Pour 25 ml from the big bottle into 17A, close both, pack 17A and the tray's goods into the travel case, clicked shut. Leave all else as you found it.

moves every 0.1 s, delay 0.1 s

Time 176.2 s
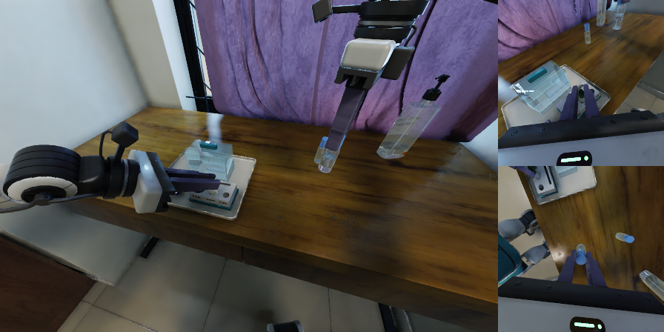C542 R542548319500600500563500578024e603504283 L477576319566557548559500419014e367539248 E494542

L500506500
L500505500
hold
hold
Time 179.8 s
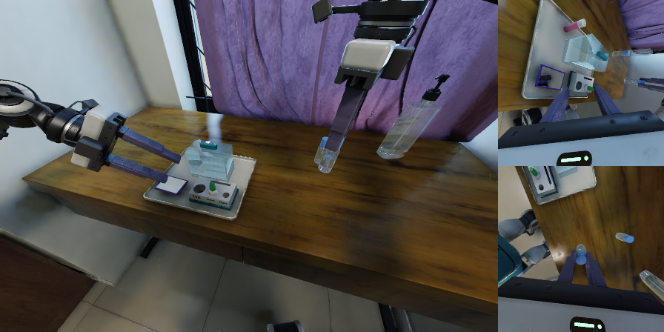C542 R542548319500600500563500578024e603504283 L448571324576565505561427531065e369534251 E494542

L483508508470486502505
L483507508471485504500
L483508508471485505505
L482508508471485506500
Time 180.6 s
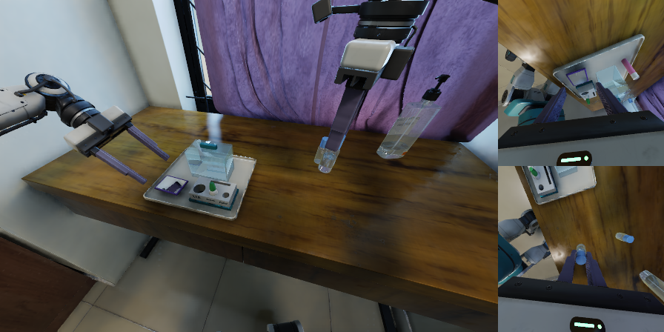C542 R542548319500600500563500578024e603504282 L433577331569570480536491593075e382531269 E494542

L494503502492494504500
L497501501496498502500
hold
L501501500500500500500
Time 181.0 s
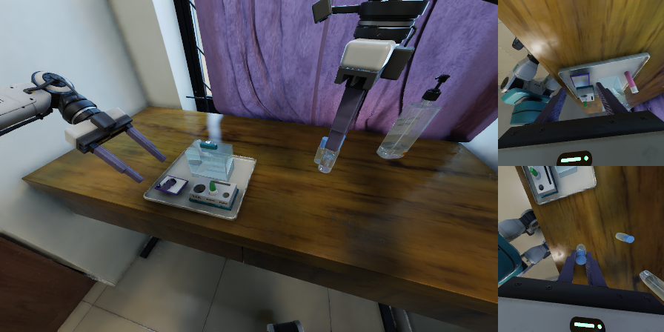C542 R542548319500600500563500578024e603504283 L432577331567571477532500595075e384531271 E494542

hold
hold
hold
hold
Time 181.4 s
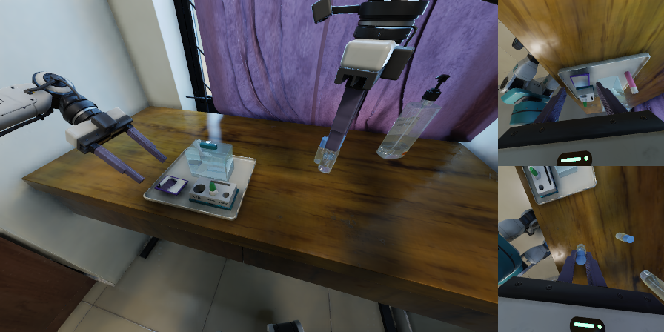C542 R542548319500600500563500578024e603504283 L432578331567571477532500595075e384531271 E494542

hold
hold
hold
L501502500
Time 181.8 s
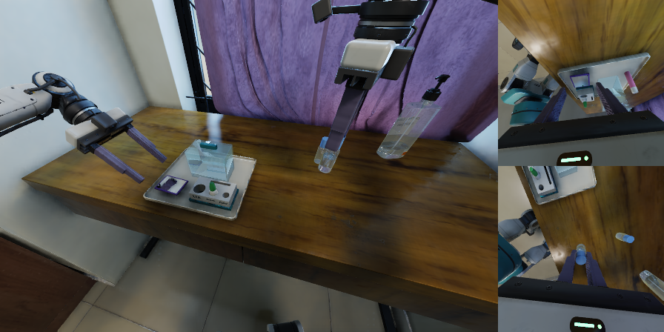C542 R542548319500600500563500578024e603504283 L432578331567571478532500595075e384531271 E494542

L503505499
L507510498e499500500
L510514497
L513516497
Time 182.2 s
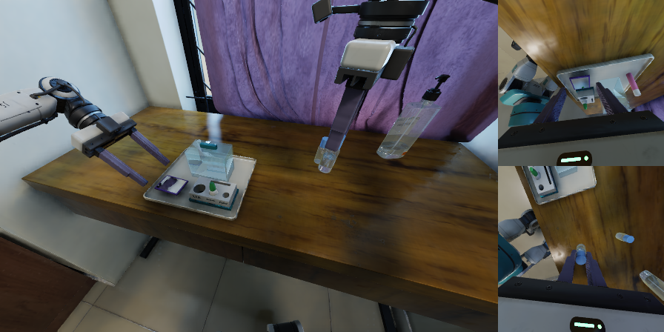C542 R542548319500600500563500578024e603504283 L434581331567571477532500595075e384531271 E494542

L513517497
L511514497
L508510497
L505506498
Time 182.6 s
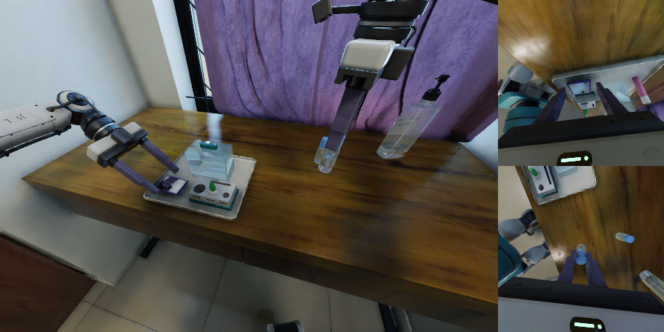C542 R542549319500600500563500578024e603504282 L439588329567571477532500595075e383533270 E494542

L503503499
hold
hold
L500500501500500500475
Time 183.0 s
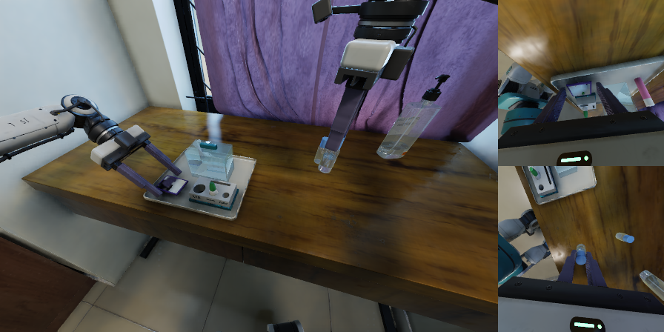C542 R542549319500600500563500578024e603504283 L441589329567571477532500595075e383534270 E494542

hold
hold
hold
hold
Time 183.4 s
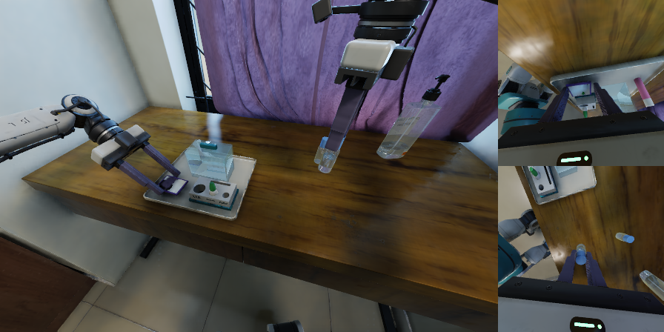C542 R542549319500600500563500578024e603504283 L441589329567571477532500595055e383534270 E494542

hold
hold
L500500500500500500495
hold
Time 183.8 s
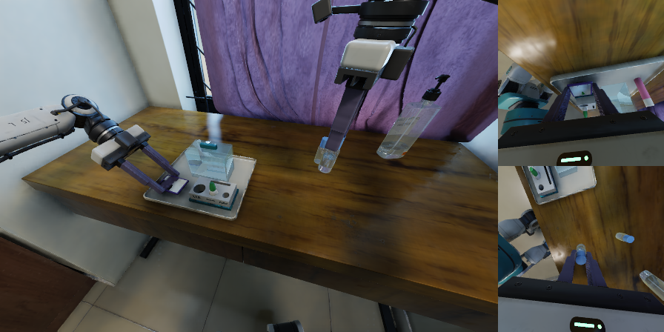C542 R542549319500600500563500578024e603504283 L441589329567571477532500595055e383534270 E494542

hold
hold
hold
hold
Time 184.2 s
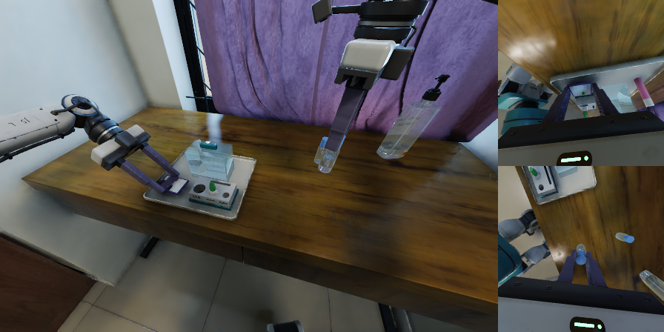C542 R542549319500600500563500578024e603504283 L441589329567571477532500595055e383534270 E494542

hold
L500497500
L500492500
L502484499502501500500
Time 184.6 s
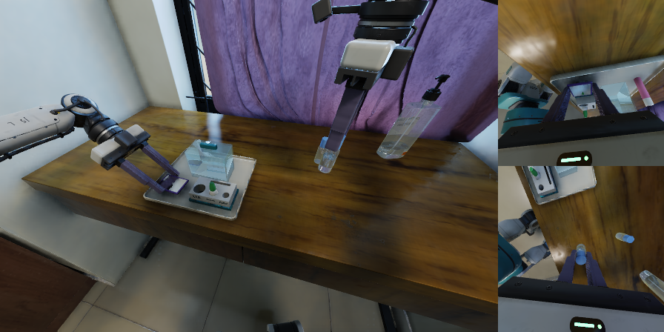C542 R542549319500600500563500578024e603504283 L441588329567571477532500595055e383534270 E494542

L503476499505502499500
L507469500510503497500
L512466500516505495500
L516469499523507495500
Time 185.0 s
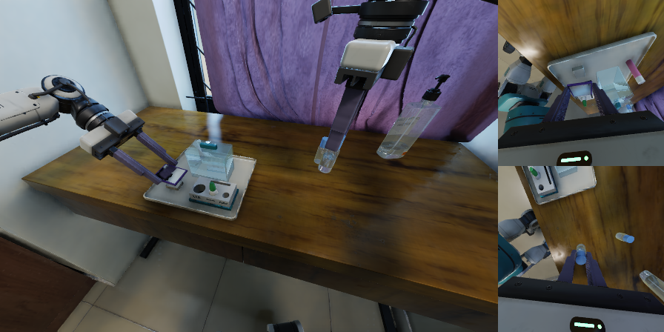C542 R542549319500600500563500578024e603504283 L443576329568571483535488593055e381530268 E494542

L519475499529508497500
L522483499533508499500
L522491499534509502500
L521497499533510505500e489498481
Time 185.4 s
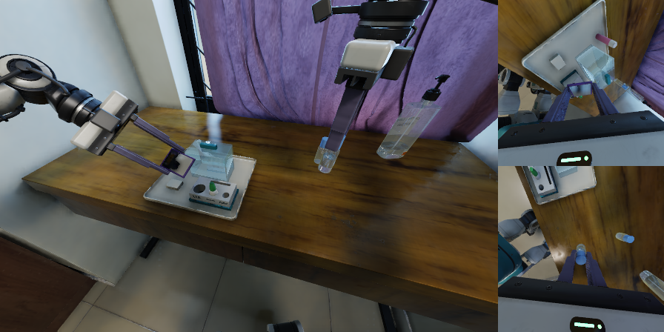C542 R542549319500600500563500578024e603504283 L453567328569572511547444568055e372528255 E494542

L521499499532510508500
L521500499532510512500
L520499499531509515500
L520499498528509518500
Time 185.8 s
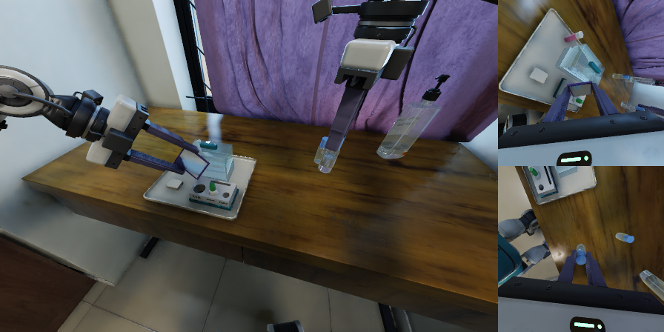C542 R542548319500600500563500578024e603504283 L462566328560571537566430527055e369526250 E494542

L519500498526510521500
L518501498524510524500
L518501498523509526500
L518501498520509527500e526475528
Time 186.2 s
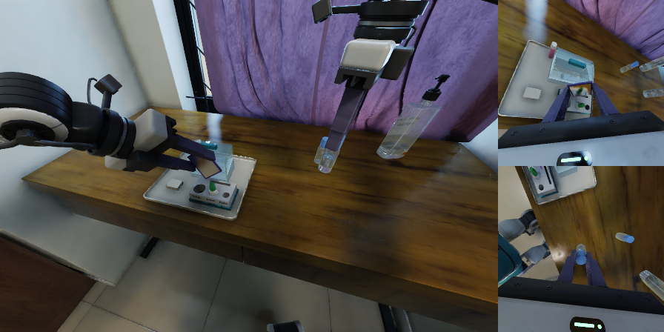C542 R542548319500600500563500578024e603504283 L470567327544572554587450496055e372521254 E494542

L516501498517509528500e533472530
L513504497512508525500e535475527
L511507498508505520500e531483524
L507510499504503512500e522492516
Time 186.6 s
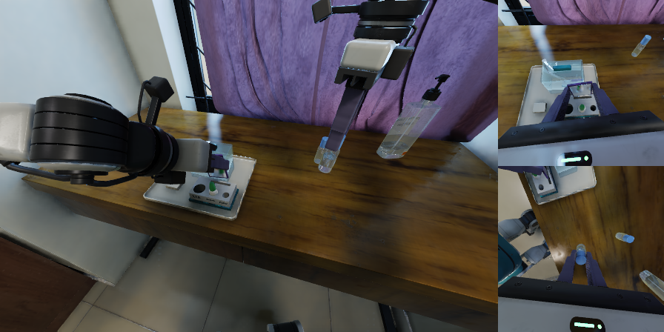C542 R542548319500600500563500578024e603504283 L477568326523571567597491477055e386510267 E494542

L503511499502502506500
L500507499
L500505499
L500503500
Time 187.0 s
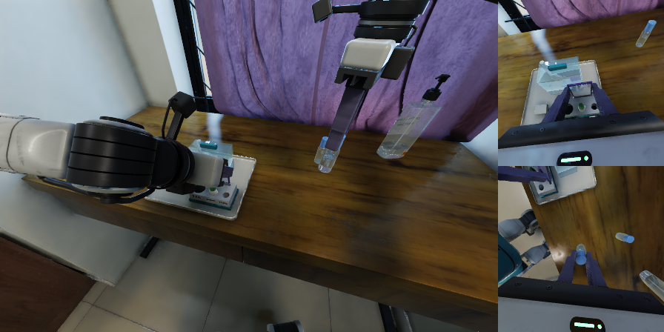C542 R542548319500600500563500578024e603504283 L478572325518570569597500474055e392509272 E494542

hold
hold
hold
hold
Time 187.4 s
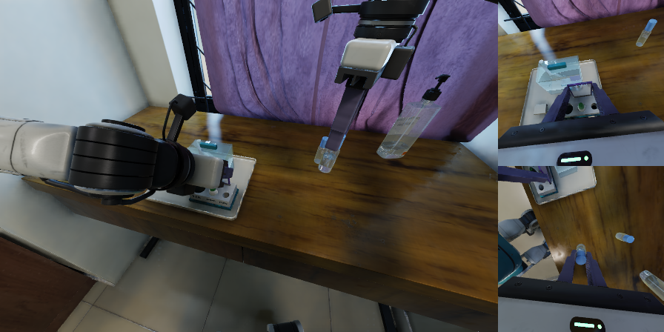C542 R542548319500600500563500578024e603504283 L478572325518571568597500474055e392509272 E494542

hold
hold
hold
hold
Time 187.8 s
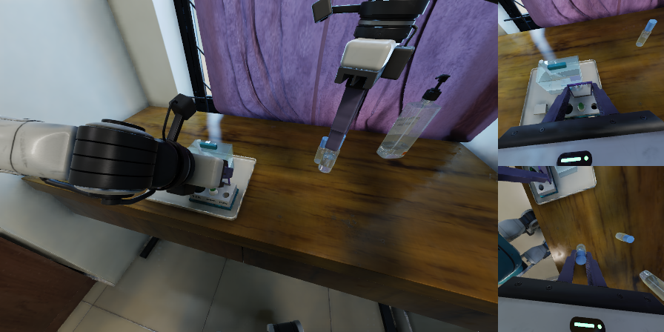C542 R542548319500600500563500578024e603504283 L478572325518571568597500474055e392509272 E494542

hold
hold
hold
hold
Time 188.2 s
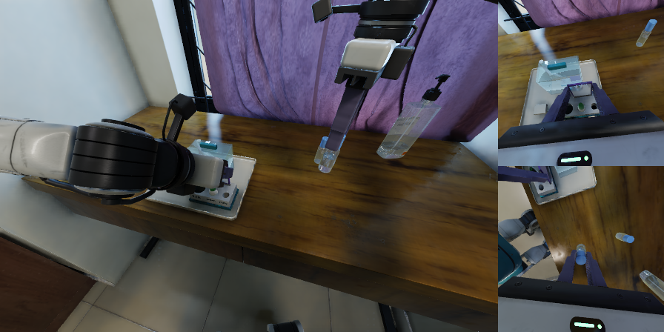C542 R542548319500600500563500578024e603504283 L478572325518571568597500474055e392509272 E494542

hold
hold
hold
hold
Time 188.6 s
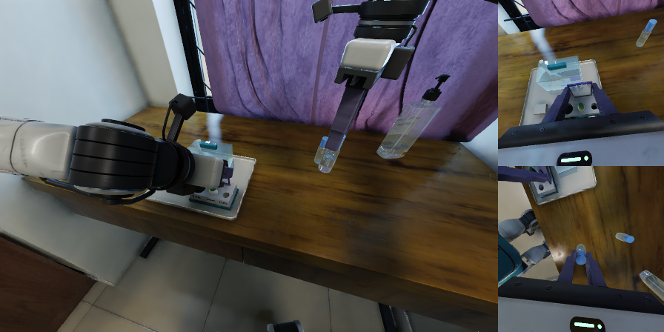C542 R542548319500600500563500578024e603504283 L478572325518571568597500474055e392509272 E494542

hold
hold
hold
L499501500
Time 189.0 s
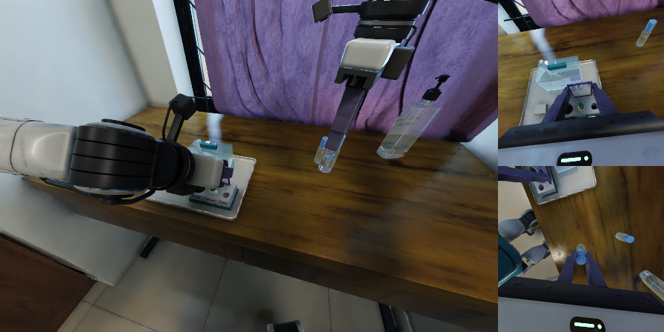C542 R542548319500600500563500578024e603504283 L478572325518571568597500474055e392509272 E494542

L499503500
L500505500
L500506500
L500506500
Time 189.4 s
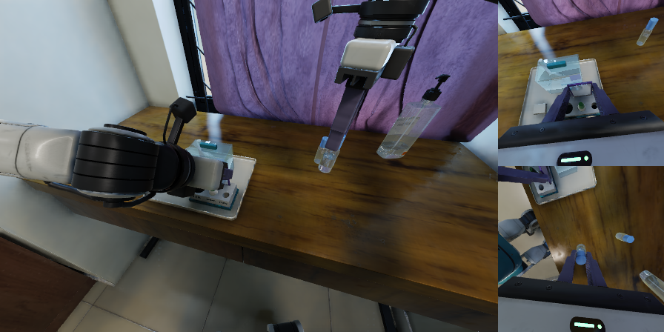C542 R542548319500600500563500578024e603504283 L478574325518571568597500474055e392510272 E494542

L500506499
L500506499
L500505500
L500505500
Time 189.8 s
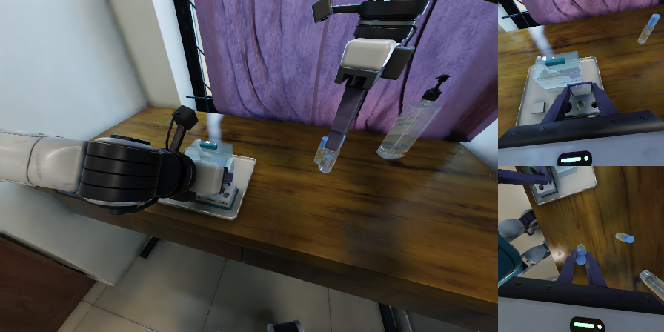C542 R542548319500600500563500578024e603504283 L478577325518571568597500474055e392512273 E494542

L500505500
L500506500
L500506500
L500505500
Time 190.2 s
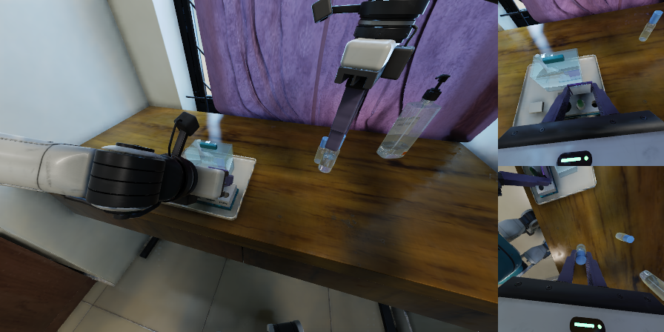C542 R542548319500600500563500578024e603504283 L478579325518571568597500474055e392513274 E494542

L500505500
L500505500
hold
hold
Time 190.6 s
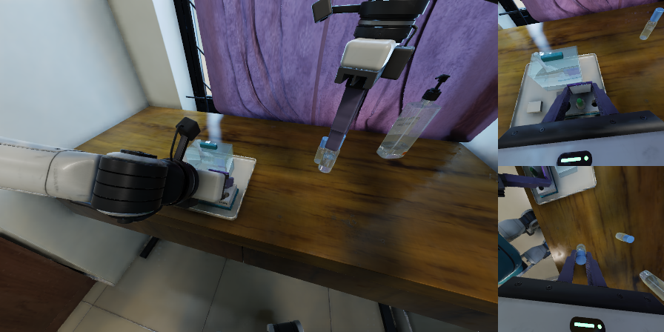C542 R542548319500600500563500578024e603504283 L478580325519570569597500474055e393514275 E494542

L500500500500500500500
hold
hold
hold
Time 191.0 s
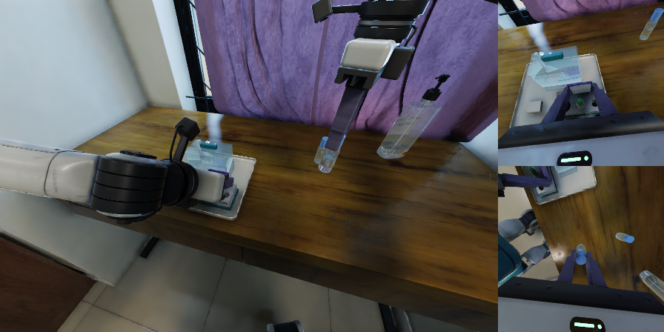C542 R542548319500600500563500578024e603504283 L478580325519570569597500474055e392515274 E494542

hold
L500500500500500500513
hold
hold
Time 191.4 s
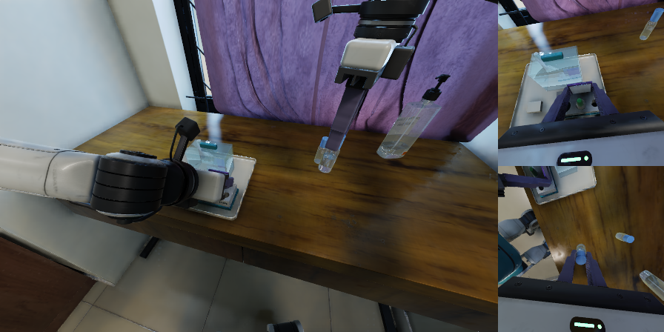C542 R542548319500600500563500578024e603504283 L478580325519570569597500474055e392515274 E494542

hold
hold
hold
hold
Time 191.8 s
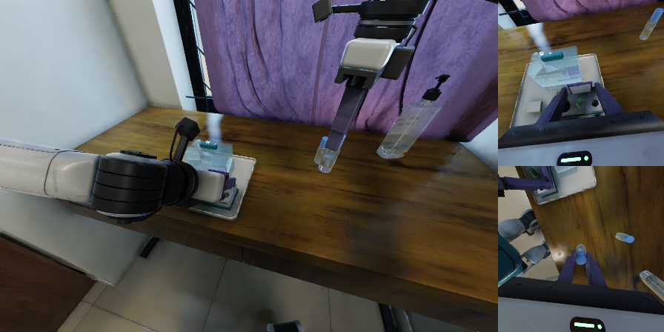C542 R542548319500600500563500578024e603504283 L478580325519570569597500474068e392515274 E494542

hold
hold
hold
hold
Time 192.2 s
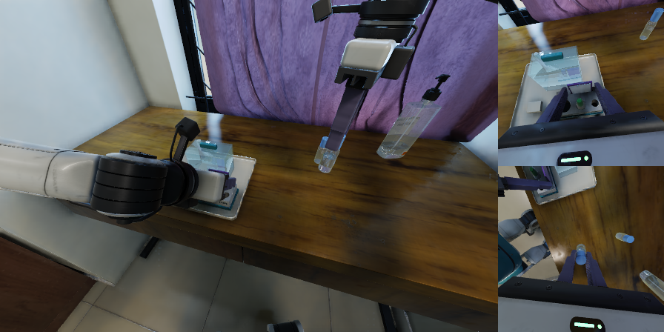C542 R542548319500600500563500578024e603504283 L478580325519570569597500474068e392515274 E494542

hold
hold
hold
hold
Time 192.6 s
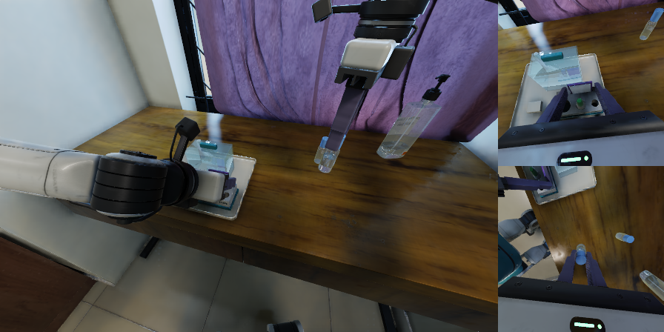C542 R542548319500600500563500578024e603504283 L478580325519570569597500474068e392515274 E494542

hold
hold
hold
hold
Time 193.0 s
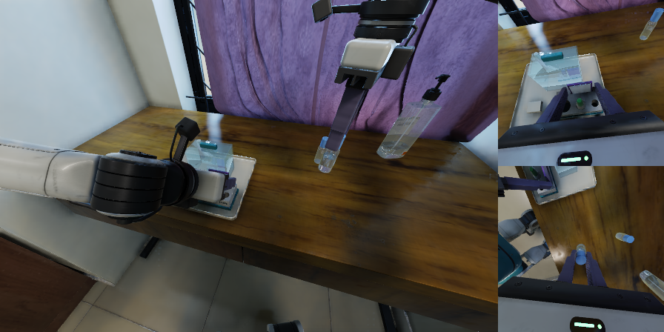C542 R542548319500600500563500578024e603504283 L478580325519570569597500474068e392515274 E494542

hold
hold
hold
hold
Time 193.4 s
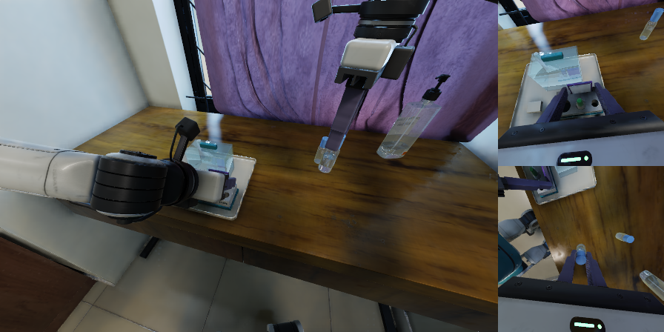C542 R542548319500600500563500578024e603504283 L478580325519570569597500474068e392515274 E494542

hold
hold
hold
hold
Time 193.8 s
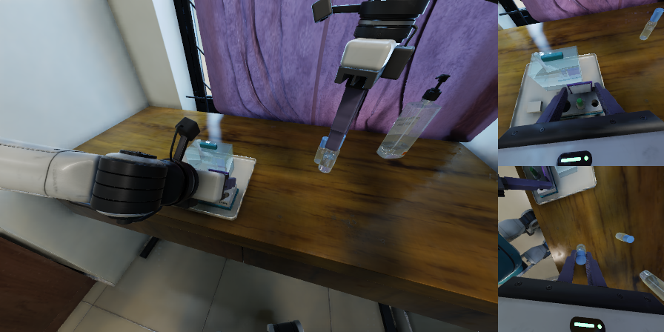C542 R542548319500600500563500578024e603504283 L478580325519570569597500474068e392515274 E494542

hold
hold
hold
hold
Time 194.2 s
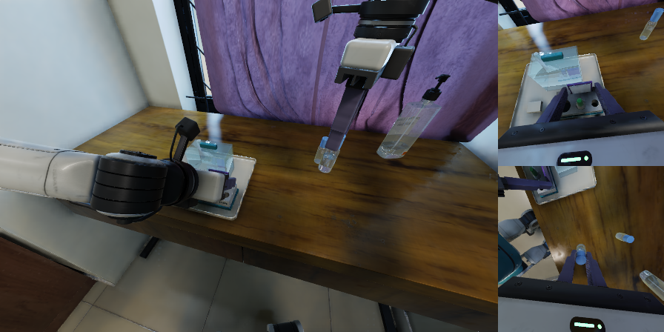C542 R542548319500600500563500578024e603504283 L478580325519570569597500474068e392515274 E494542

hold
hold
hold
hold
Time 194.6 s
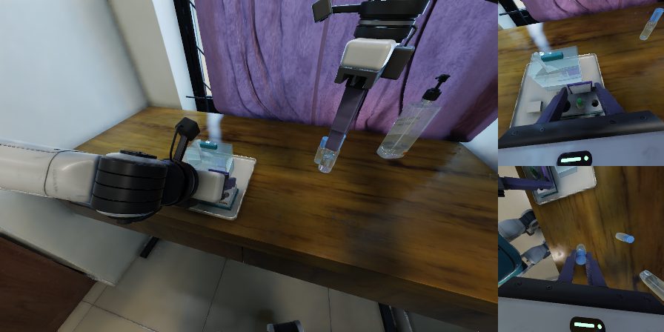C542 R542548319500600500563500578024e603504283 L478580325519570569597500474068e392515274 E494542

hold
hold
hold
hold
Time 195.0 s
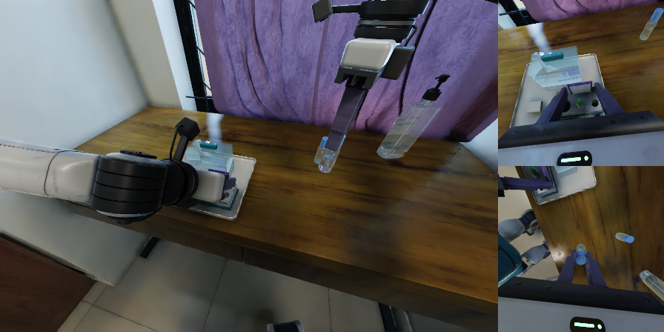C542 R542548319500600500563500578024e603504283 L478580325519570569597500474068e392515274 E494542

hold
hold
hold
hold
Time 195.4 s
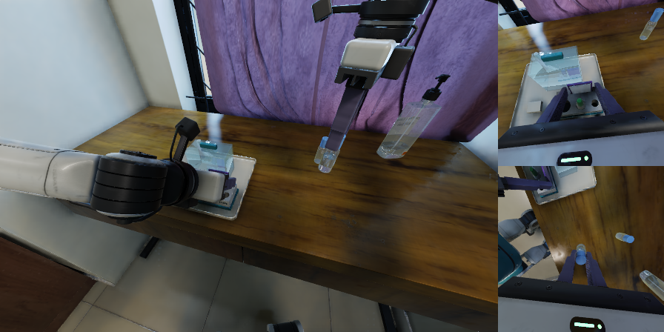C542 R542548319500600500563500578024e603504283 L478580325519570569597500474068e392515274 E494542

hold
hold
hold
hold
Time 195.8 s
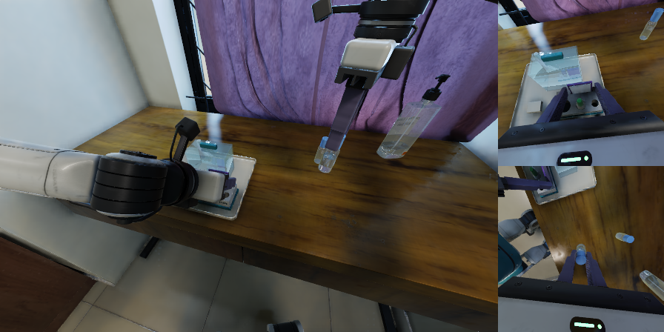C542 R542548319500600500563500578024e603504283 L478580325519570569597500474068e392515274 E494542

hold
hold
hold
hold
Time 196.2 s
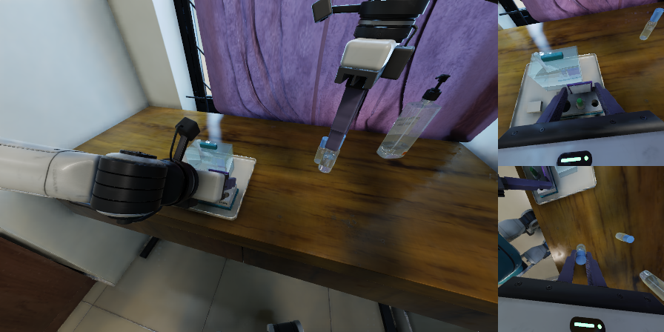C542 R542548319500600500563500578024e603504283 L478580325519570569597500474068e392515274 E494542

hold
hold
hold
hold
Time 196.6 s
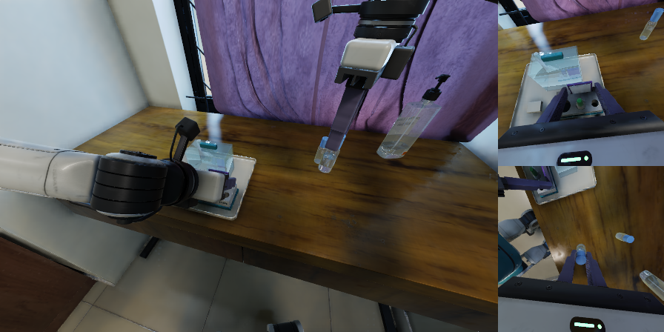C542 R542548319500600500563500578024e603504283 L478580325519570569597500474068e392515274 E494542

L500498499
L500494497499500501500
L498486494
L497478492500500500496
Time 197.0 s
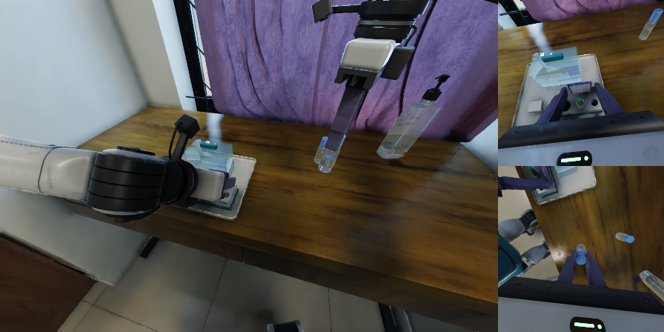C542 R542548319500600500563500578024e603504283 L477577324518571568597500474068e392512273 E494542

L496472492499499500500
L495469495498498501489e497480488
L491472506495495501500e500481490
L487478518492492502493
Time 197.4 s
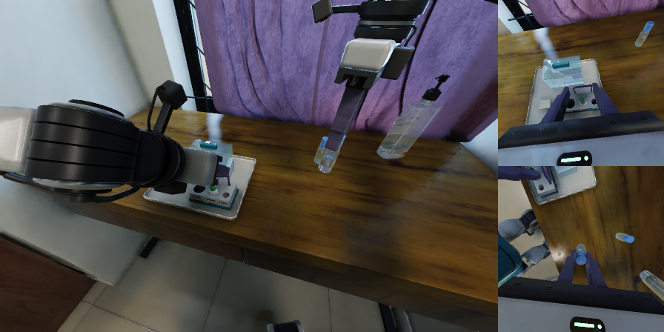C542 R542548319500600500563500578024e603504283 L475566322516573567597500476057e391507269 E494542

L484485529488490502500
L482490537486488502493
L481493541486486501500
L481496542486486500494
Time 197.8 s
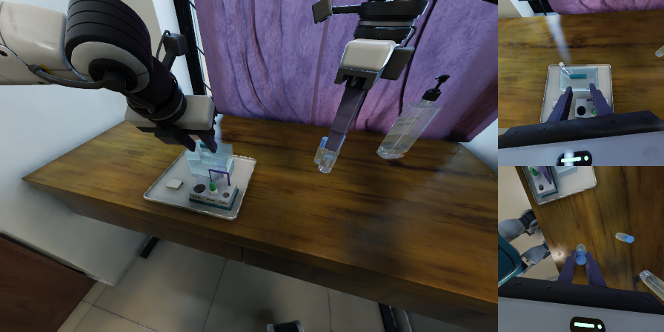C542 R542548319500600500563500578024e603504283 L468560336504584553600500493043e395503271 E494542

L481501542485487500500
L482506540486487500500
L484511536489488499500
L487514530491490499500
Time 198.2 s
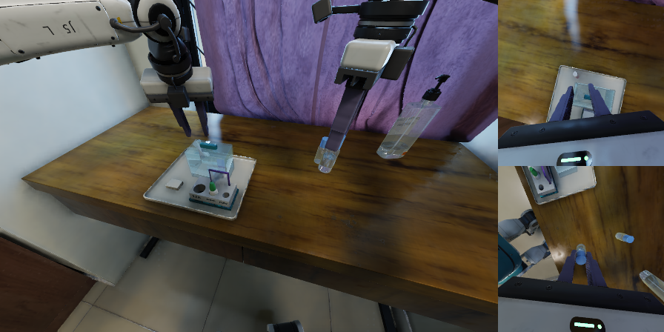C542 R542548319500600500563500578024e603504282 L460561353496595532599500513037e407505279 E494542

L490512521494493499500
L494508513497495500500
L496504506
hold
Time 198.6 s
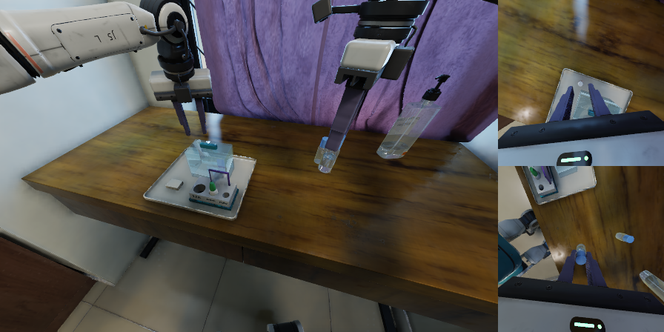C542 R542548319500600500563500578024e603504283 L457565361494597523597500522037e416510285 E494542

hold
hold
hold
hold
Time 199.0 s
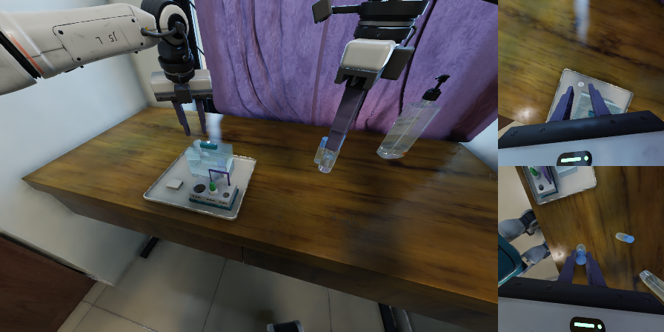C542 R542548319500600500563500578024e603504283 L457566361494597524597500523037e416510285 E494542

hold
hold
hold
L500502501
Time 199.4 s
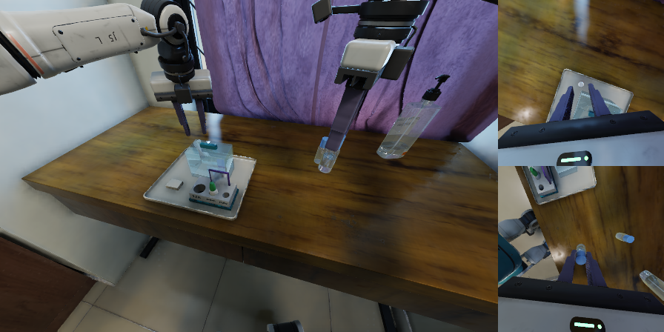C542 R542548319500600500563500578024e603504283 L457566361494597524597500523037e416510285 E494542

L500506501
L500511502
L500515503
L500519503
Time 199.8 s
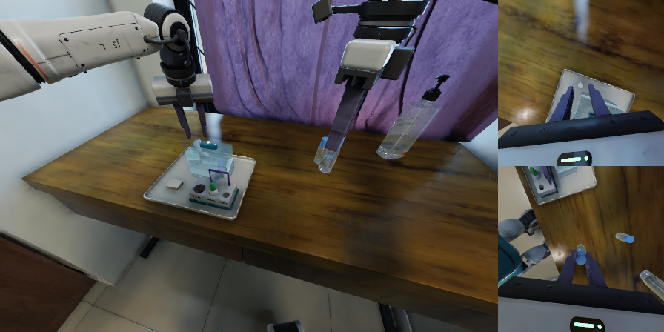C542 R542548319500600500563500578024e603504283 L456569362494597524597501523037e416511286 E494542

L500521504
L499520504
L499518503
L499515503
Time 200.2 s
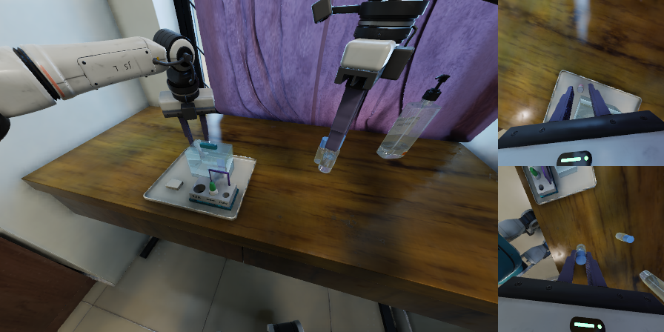C542 R542548319500600500563500578024e603504282 L456578364494597524597501523037e416515287 E494542

L500511502
L500506502
L500504501
hold
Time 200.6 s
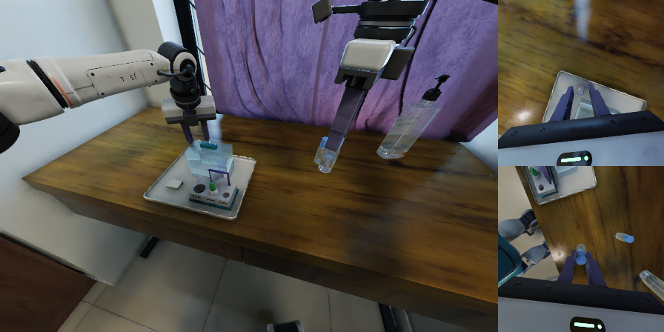C542 R542548319500600500563500578024e603504283 L456582365494597524597500523037e416518288 E494542

hold
L500500500500500499475
hold
hold
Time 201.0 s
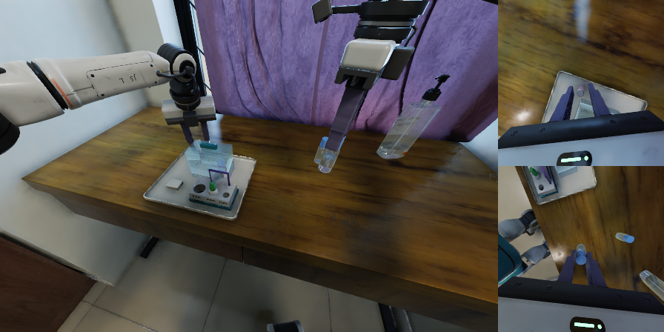C542 R542548319500600500563500578024e603504283 L456582365495597524597500523037e416518288 E494542

hold
hold
L500500500
L500500500500500500496
